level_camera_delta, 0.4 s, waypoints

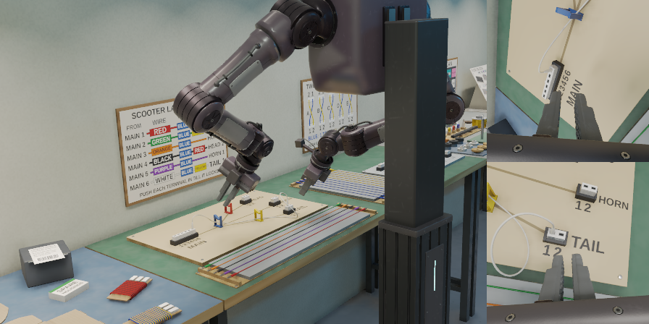R 168 566 1872, -38 83 42, 46 -23 86, 9. L -85 524 1678, -53 83 20, 73 56 -38, 15. Base. Camera 1442, -1 24 97, 100 5 0

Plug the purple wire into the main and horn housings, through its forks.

R534485504507472459504 L509527396466519524500 B500500500
